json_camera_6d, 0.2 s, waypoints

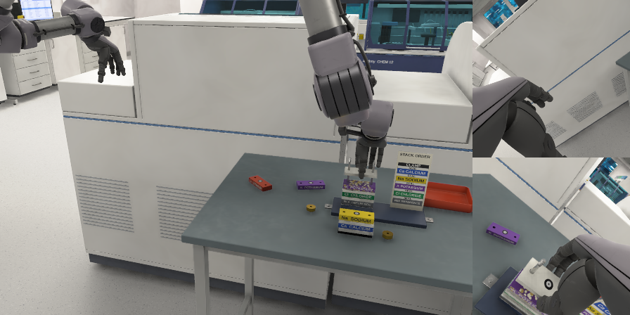R 359 37 1202, 1 92 38, 23 -37 90, 38, tips 15 22 124, 23 75 125, 5 74 125, -13 73 122, -33 69 109. L -404 -265 1352, 1 92 38, -28 37 -89, 96, tips 15 12 123, 26 -105 124, 5 -106 125, -16 -106 122, -40 -102 103. Base. Camera 628, -1 -92 -38
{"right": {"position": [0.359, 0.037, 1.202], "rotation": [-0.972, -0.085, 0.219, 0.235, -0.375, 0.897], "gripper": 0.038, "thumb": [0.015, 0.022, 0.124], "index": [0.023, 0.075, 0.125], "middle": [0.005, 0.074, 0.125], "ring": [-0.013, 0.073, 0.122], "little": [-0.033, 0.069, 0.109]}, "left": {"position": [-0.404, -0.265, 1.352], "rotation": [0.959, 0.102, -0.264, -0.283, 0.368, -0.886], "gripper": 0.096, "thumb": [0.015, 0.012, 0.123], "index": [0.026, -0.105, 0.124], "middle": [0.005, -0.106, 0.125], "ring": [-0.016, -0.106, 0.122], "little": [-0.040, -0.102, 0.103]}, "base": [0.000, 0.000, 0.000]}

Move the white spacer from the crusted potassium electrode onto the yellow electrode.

{"right": {"position": [0.359, 0.013, 1.193], "rotation": [-0.973, -0.084, 0.217, 0.233, -0.375, 0.897], "gripper": 0.023, "thumb": [0.017, 0.046, 0.117], "index": [0.022, 0.060, 0.122], "middle": [0.005, 0.067, 0.123], "ring": [-0.013, 0.070, 0.121], "little": [-0.032, 0.069, 0.109]}, "left": {"position": [-0.404, -0.265, 1.352], "rotation": [0.959, 0.103, -0.264, -0.283, 0.368, -0.886], "gripper": 0.096, "thumb": [0.015, 0.012, 0.123], "index": [0.026, -0.105, 0.124], "middle": [0.005, -0.106, 0.125], "ring": [-0.016, -0.106, 0.122], "little": [-0.040, -0.102, 0.103]}, "base": [0.000, 0.000, 0.000]}
